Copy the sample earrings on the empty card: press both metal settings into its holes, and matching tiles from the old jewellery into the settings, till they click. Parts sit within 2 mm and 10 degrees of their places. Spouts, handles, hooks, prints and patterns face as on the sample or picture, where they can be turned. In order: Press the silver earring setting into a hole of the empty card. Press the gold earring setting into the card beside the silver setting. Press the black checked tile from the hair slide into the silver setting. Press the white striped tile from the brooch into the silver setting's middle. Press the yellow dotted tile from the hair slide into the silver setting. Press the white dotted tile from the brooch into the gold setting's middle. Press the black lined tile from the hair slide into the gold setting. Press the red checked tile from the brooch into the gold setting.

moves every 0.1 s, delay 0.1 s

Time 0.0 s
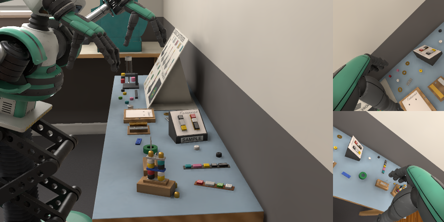C517 R452550506500600501600500493096t515488623i521606624m504606625r487607622l472604602e348524488 L481546582499600500400499508096t515512623i521394624m504394625r487393622l472396602e452514669

hold
Lm500502500
Li498500500m500519499r500511501l500502501
Li496500500m500544485r500542494l502524507
Li495500500m502556462r502564467l506554496
Lm502543456r503553447l507562468
Li498500500m502519467r502525453l504540454
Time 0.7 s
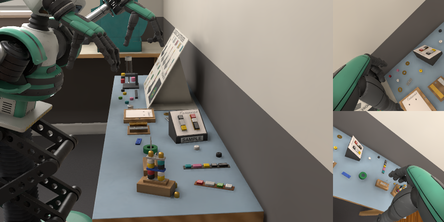C517 R452550506500600501600500493096t515488623i521606624m504606625r487607622l472604602e348524488 L481546582499600500400499508077t515512623i517395624m505446601r488448605l476435606e452514669

Lr501504475l502513464
Lm500501493
Lm500500496r500500498
Lr500500498l501500498 B500498500
B501492499
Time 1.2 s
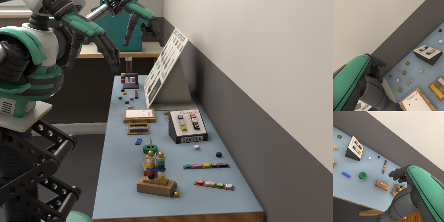C517 R452550506500600501600500493096t515488623i521606624m504606625r487607622l472604602e348524488 L481546582499600500400499508072t515512623i516395624m506456575r490460567l479461563e452514669

Ll500500498 B502482497
Ll500500498 B503473496
B504464494
B505457493
R500500499 Ll500500499 B506450492
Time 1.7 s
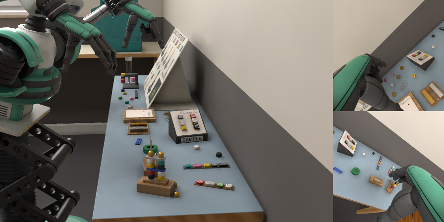C517 R451550493500600501600500491096t515488623i521606624m504606625r487607622l472604602e347524479 L481546569499600500400499509072t515512623i516394624m506456575r490460566l479461560e453514658

B507444492
B507439491
B507435490
B507433490
B508432490
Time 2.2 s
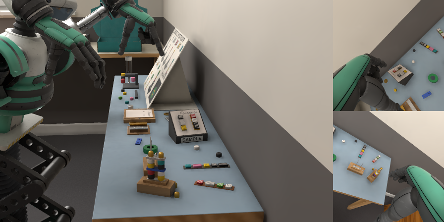C517 R449550461500600501599500488096t515488623i521606624m504606625r487607622l472604602e344524450 L481547535499600500401499513072t515512623i516394624m506456575r490460566l478461560e456514627

B508432490
B507433490
B507436490
B507440490
B506446491
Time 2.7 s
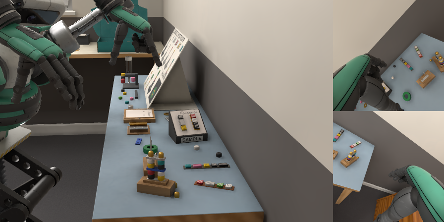C517 R445550424500600501599500485096t515488623i521606624m504606625r487607622l472604602e340524417 L479547497499600500401499516072t515512623i516394624m506456575r490460566l478461560e457514590

B505452493
B505459494
B504466495
L500499502 B503475496
B502484498
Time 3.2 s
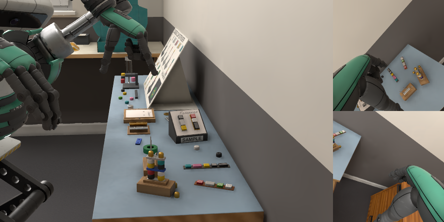C517 R441550400500600501598500482096t515488623i521606624m504606625r487607622l472604602e336524395 L477547473499600500402499518072t515512623i516394624m506456575r490460566l478461560e458514564

hold
hold
hold
hold
hold
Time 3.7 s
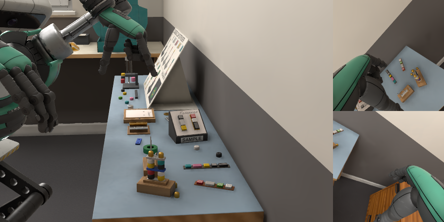C517 R441550399500600501598500482096t515488623i521606624m504606625r487607622l472604602e336524391 L477546471499600500402499518072t515512623i516394624m506456575r490460566l478461560e458514560

hold
hold
hold
L500500506500502500500t500497501i500502501
L500502512500505500500t500492501i500508501
